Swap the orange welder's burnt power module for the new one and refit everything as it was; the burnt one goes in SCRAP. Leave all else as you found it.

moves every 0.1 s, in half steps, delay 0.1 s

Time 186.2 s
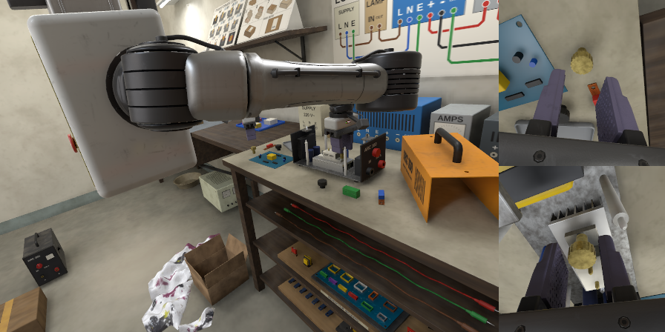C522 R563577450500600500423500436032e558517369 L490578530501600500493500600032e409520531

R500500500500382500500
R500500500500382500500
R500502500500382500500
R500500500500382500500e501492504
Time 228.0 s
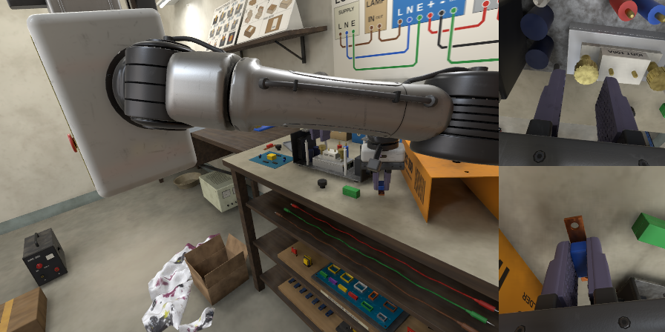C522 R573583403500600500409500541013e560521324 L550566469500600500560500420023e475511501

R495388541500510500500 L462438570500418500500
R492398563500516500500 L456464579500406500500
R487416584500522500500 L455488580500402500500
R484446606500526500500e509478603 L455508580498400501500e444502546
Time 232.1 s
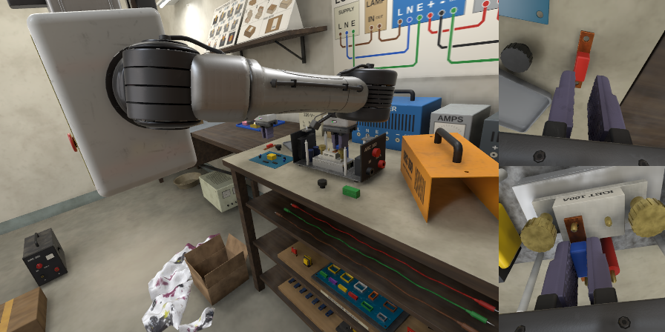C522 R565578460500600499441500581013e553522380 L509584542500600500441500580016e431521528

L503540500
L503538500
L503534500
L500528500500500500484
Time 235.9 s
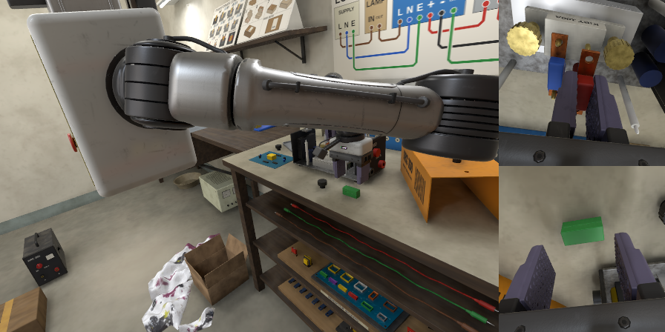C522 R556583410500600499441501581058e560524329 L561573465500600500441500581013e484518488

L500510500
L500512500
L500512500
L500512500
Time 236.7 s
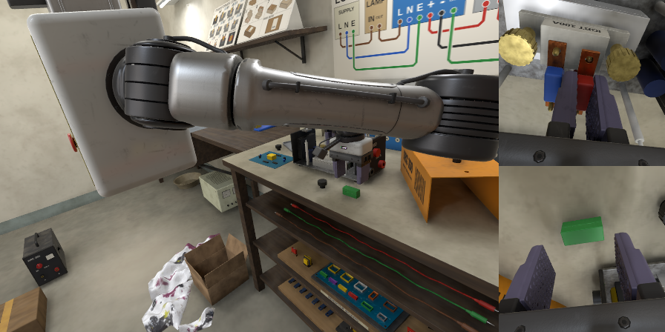C522 R556583410500600499441501581058e560524329 L561578465500600500441500580013e484521487

L500508500
hold
hold
R500518500 L498504501500500500510
R498534501 L498504501500500500504
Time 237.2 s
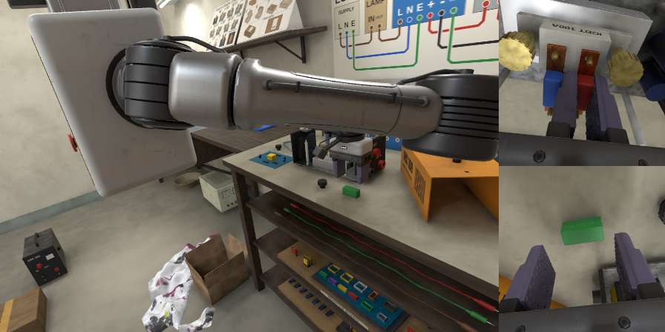C522 R556583410500600499441500581058e560525330 L561578465500600500441500580013e483522487

R498542501
R498538501 L500502500
R500532500
R502526499502500499460
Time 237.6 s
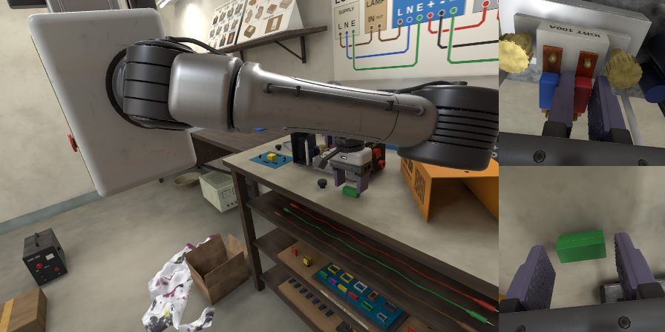C522 R556591410500600499441500581058e559529331 L561579465500600500441500580017e484522487

R500516500502500499460
R498506501500500500460
hold
hold
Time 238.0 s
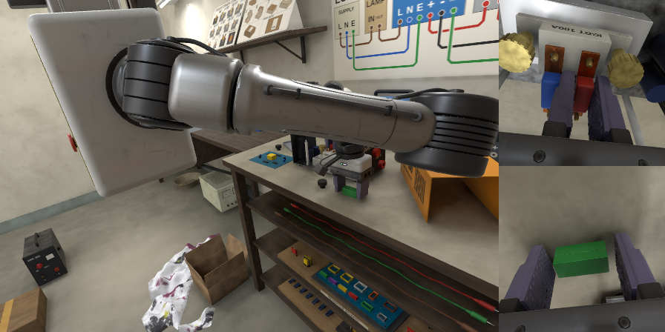C522 R556594410500600500441500581058e558530331 L561579465500600500441500580017e484522487

hold
hold
hold
R502500499500500500460
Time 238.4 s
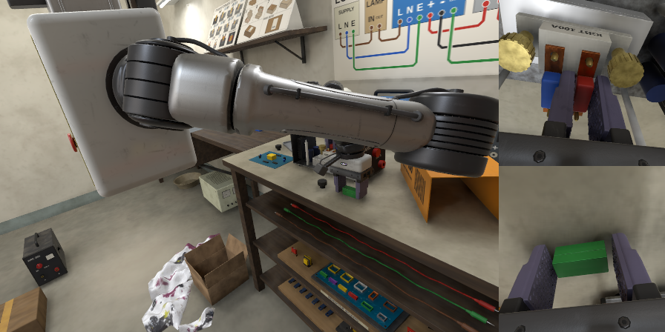C522 R556594410500600500441500581045e558530331 L561579465500600500441500580017e484522487

R502500499500500500490
R500500500500500500490
R500500500500500500490
hold
R500500500
hold
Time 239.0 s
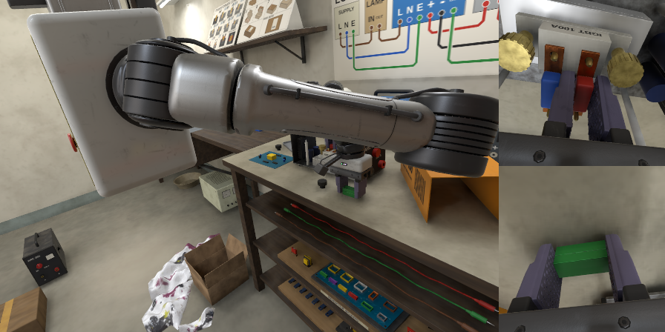C522 R556594410500600500441500581043e558530331 L561579465500600500441500580017e484522487

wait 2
R500486500 L500476500
R500468503 L497452502500502500525
R503440510e510468503 L484432512500514500500
R505418521e513458511 L466430525500528500500
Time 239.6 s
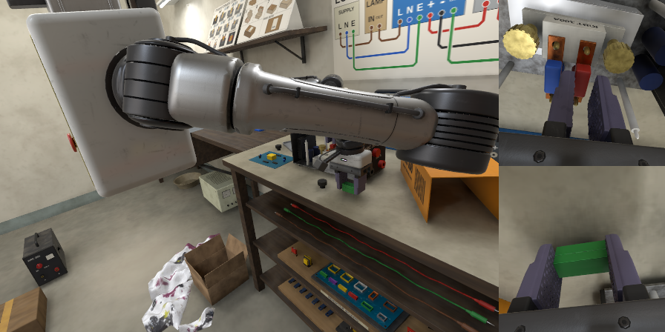C522 R556590410500600500441500581043e559529330 L561572465500600500442500581017e483519488

R509400536e515454527 L443432544500550500500
R511394552e514456542 L419444559500568503500
R515398568e512454563 L404464568500580503500
R519416583 L400484571500584500500
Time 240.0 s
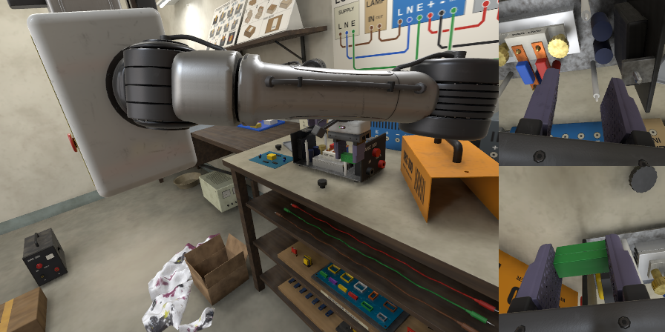C522 R558566421500600500441500581043e562517339 L545558477500600500485500599042e469511507

R523454599 L399510572500586500500
R527494614 L400532571500584503500e404506565
R527516621 L409558565500576503500e409516552
R528522623502500499500 L420572556500568500500e420524539
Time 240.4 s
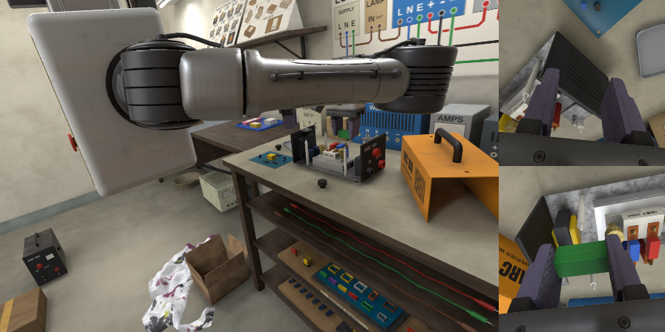C522 R563561441499600499441500581043e561515356 L527562490500600500538500592042e454512519

R529526617 L426582552500562500500
R527532607 L431582548501558502500
R518538571 L447566539501546502500
R509544533 L463546527500532500500
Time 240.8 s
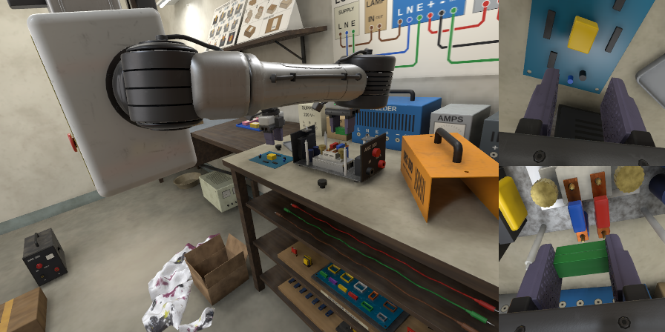C522 R568566464499600500441500581043e553516382 L511579500500600500574500567042e437518526

R508534507 L483524510500516500500
R503518500 L496510501500506500500
L502500499
R501500502
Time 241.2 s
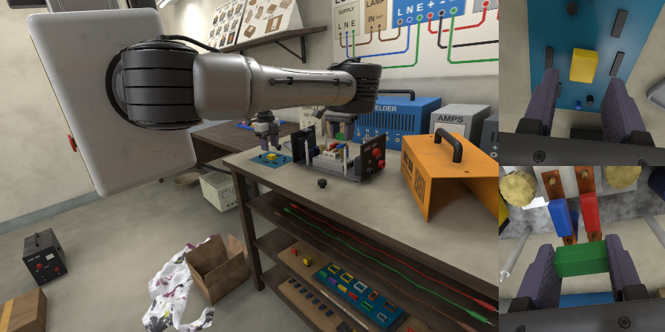C522 R569572467500600500441500581043e549519388 L508583503500600500581500558042e432520527

hold
L500500500
hold
R500504500
R499510498
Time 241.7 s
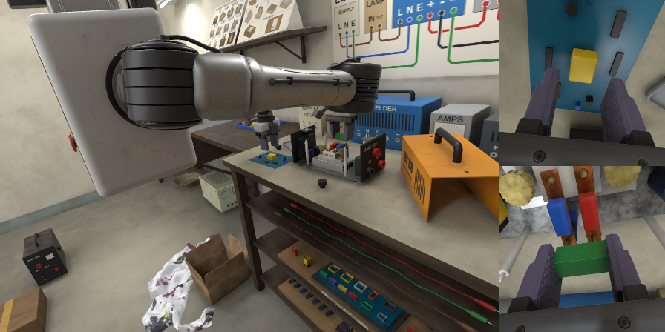C522 R569572467500600500441500581043e549519388 L508583503500600500581500559042e432520527

R499512498
R499512498
R500512500
R500512500
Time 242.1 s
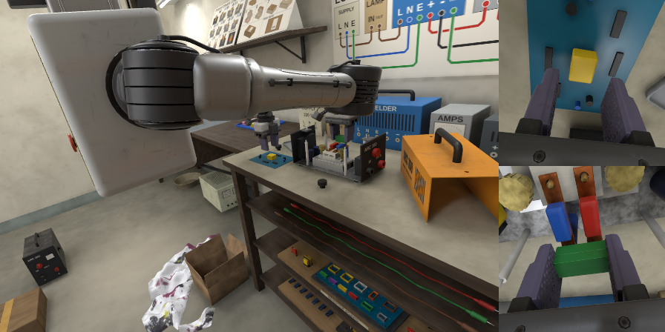C522 R569574466500600500441500581043e549520388 L508583503500600500581500559042e432520527

R500512500
R499512498
R499512498
R499512498
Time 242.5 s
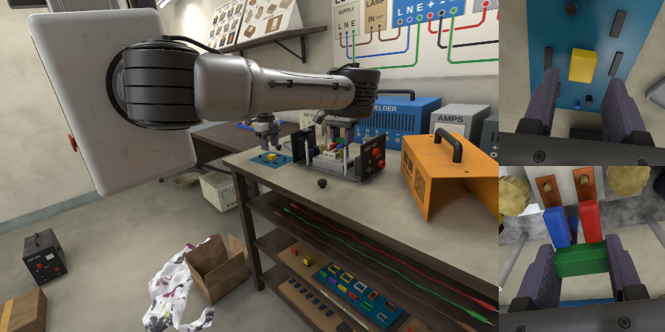C522 R569576466500600500441500581043e549522388 L508583503500600500581500559042e432520527

R499516498
R499522498
R499526498
R499530498e497508502
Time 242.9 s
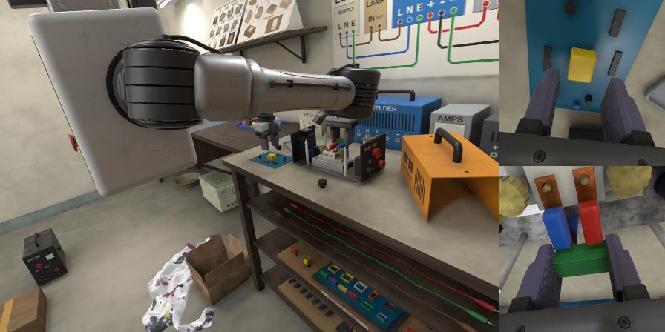C522 R569577467500600499441500580043e548522388 L508583503500600500581499559042e432520527

R499534498
R499538498
hold
R497500500
hold
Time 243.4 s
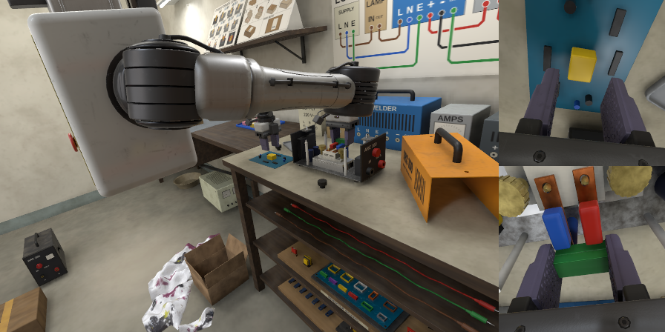C522 R569577467500600500441500580043e549521388 L508583503500600500581499559042e432520527

hold
hold
hold
hold
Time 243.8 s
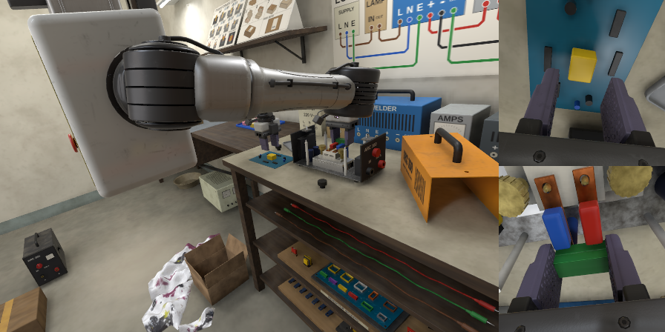C522 R569577467500600500441500580043e549521388 L508583503500600500581499559042e432520527

R499500498
hold
R499498498
R499496498
hold
hold
R499500498500500500500
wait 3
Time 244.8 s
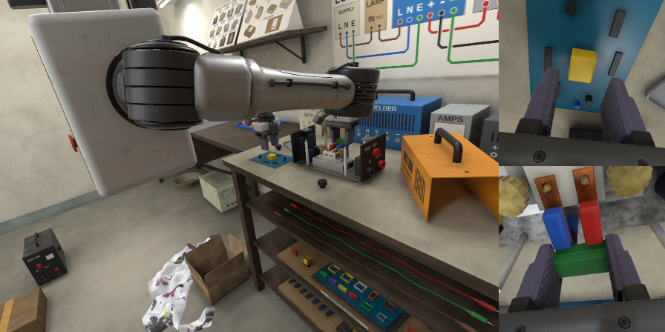C522 R569577467500600500441500580043e549521388 L508583503500600500581500559042e432520527

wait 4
R499500498500500500515 L500520500
L502536499
L500542497
L500536497
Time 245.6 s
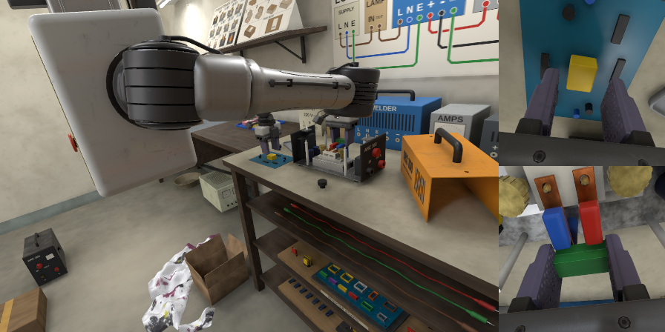C522 R569577466500600500441500580047e549521388 L508589503500600500581500559042e433523526

L499534498
L498528501500500500460
R501500502 L501516502500500500460
L500506500500500500460
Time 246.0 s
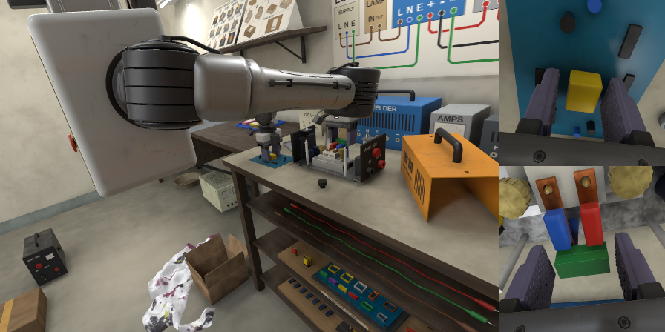C522 R569577466500600500441500580058e549521388 L508595503500600500581500559039e433526526

L500500500500500500461
hold
hold
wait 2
R500476500 L500486500
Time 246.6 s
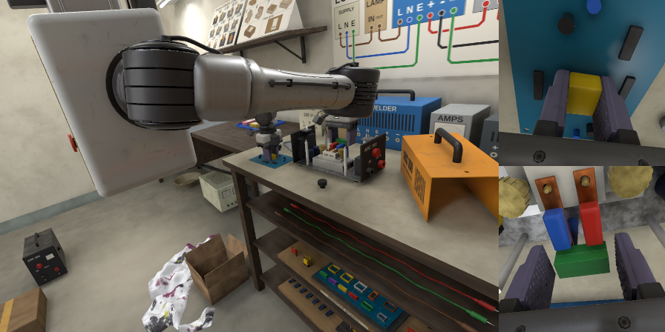C522 R569577466500600500441500580058e549521388 L508595503500600500581500559025e433526526

R502450496500500500482 L502468499
R510434480502496499500 L506436498
R521436457500490500500 L509408496
R533448426500484500500 L516386488e509444508
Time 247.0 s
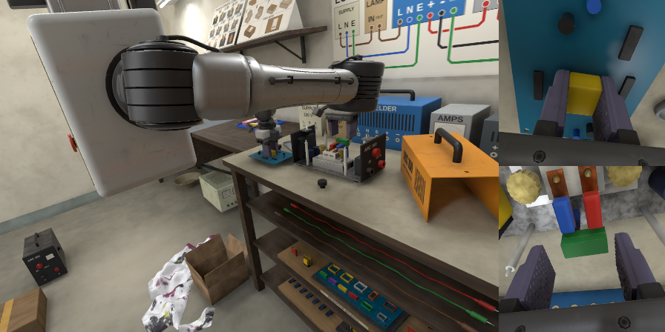C522 R570567464501600500439500579050e553516382 L509586502500600500581500559025e433520527

R543460404501480502500 L522380479e518442504
R549470392501476502500 L535384470e538446494
R551474391500476500500 L548400460e555456484
R550480389498476501500 L570436444e579472469
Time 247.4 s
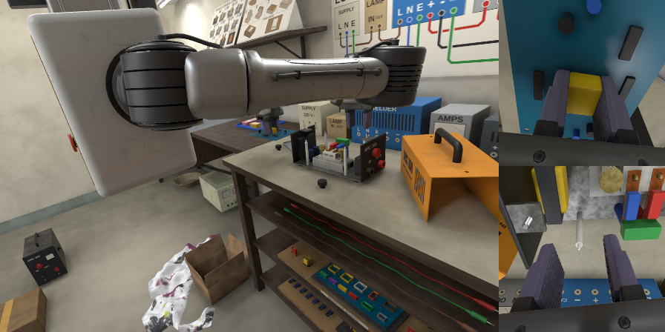C522 R579558443500600501427499569040e561512361 L514561497500600500581500559025e440509526

R550484389498476501500 L592474425e599490452
R552486388500474500500 L600494414e608500438
R552486388500474500500 L602496413e608496428
R550488389500476500500e499486407 L602498415
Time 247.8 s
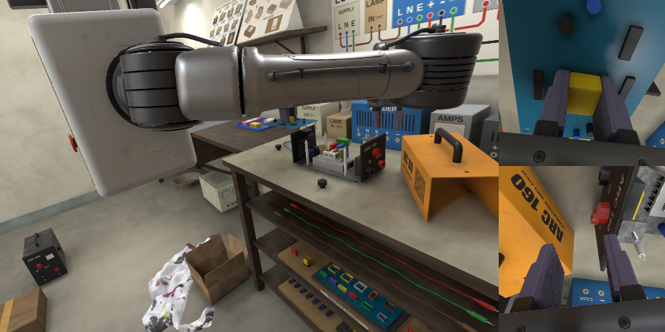C522 R590555420500600501416500554040e563510340 L533555482500600500581500559025e462507514

R548492390500476500500e495486412 L600500419
R548494390500476500500 L595518423
R546498394497478500500 L583542431
R536498417497482500500 L557552453
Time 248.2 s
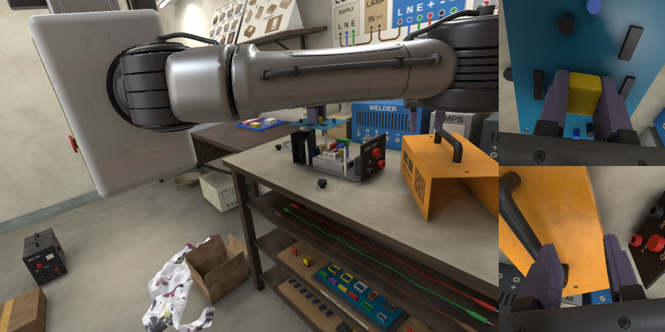C522 R601553396500600501408500539040e561508322 L554558465499600500581500559025e481510495

R526500444500486500500 L532548476
R513500473 L514532495
L504514502
L502504499
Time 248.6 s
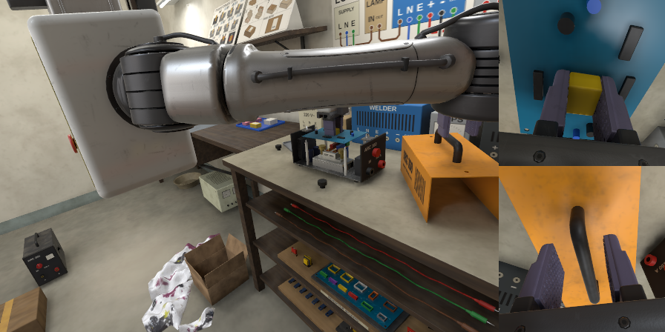C522 R605553386500600501405500531040e560508317 L560566460500600500581500559025e484514489

L500500500500498500500
L500500500
hold
hold
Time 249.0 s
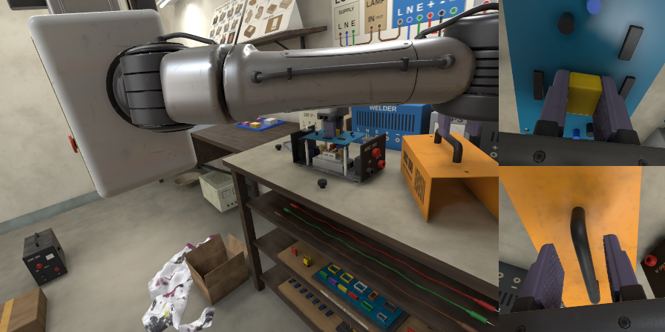C522 R605553386500600501405500531040e560508317 L560566460500600500580500560025e484514489

L500504500
L501508502
L501512502
L500510500
L500510500
